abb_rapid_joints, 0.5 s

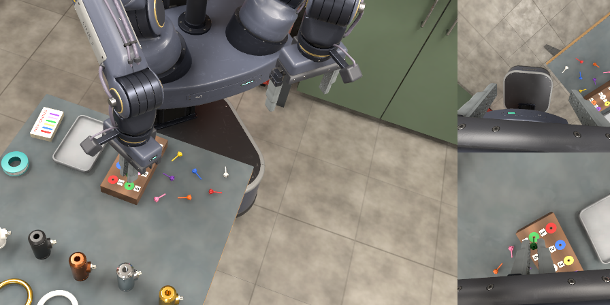R joints 30 12 22 109 -35 59 79, 396 -342 74, 3 -9 -100, -94 -34 0, 10. L joints -41 35 -2 68 -14 90 40, 445 -24 233, 0 0 -100, 0 -100 0, 110. Torso joints 404. Camera 926 -520 972, -46 35 -82, 44 89 13
T_ROB_R: MoveAbsJ [29.8,11.7,21.6,109.3,-34.6,58.8,79.1], vmax, fine, tool0;
T_ROB_R: g_MoveTo 10.3;
T_ROB_L: MoveAbsJ [-40.7,34.7,-2.2,68.5,-14.3,89.7,40.5], vmax, fine, tool0;
T_ROB_L: g_MoveTo 110.0;
Set_torso [403.7];

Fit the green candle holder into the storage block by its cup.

T_ROB_R: MoveAbsJ [29.7,12.2,21.3,109.9,-35.5,57.6,79.9], vmax, fine, tool0;
T_ROB_R: g_MoveTo 8.0;
